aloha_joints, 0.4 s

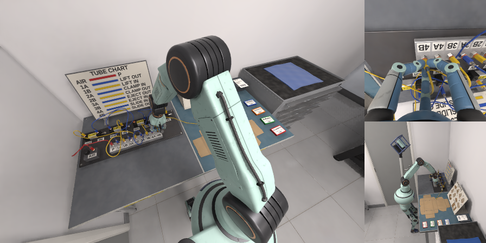R joints -17 36 104 12 28 -54, 493 185 67, 9 16 -98, 49 86 18, 5, tips 0 -8 145, 10 6 146, -9 6 146. Torso joints 315. Base. Head -20 53. Camera 37 184 709, 57 -21 -80, -34 -94 0
[-0.298, 0.628, 1.823, 0.210, 0.489, -0.938, 0.03, 0.000, -0.008, 0.145, 0.010, 0.006, 0.146, -0.009, 0.006, 0.146, 0.315, 0.000, 0.000, 0.000, -0.350, 0.926]

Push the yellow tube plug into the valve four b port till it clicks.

[-0.297, 0.661, 1.805, 0.209, 0.486, -0.947, 0.28, 0.000, 0.021, 0.123, -0.027, -0.016, 0.109, 0.028, -0.016, 0.108, 0.315, 0.000, 0.000, 0.000, -0.350, 0.926]
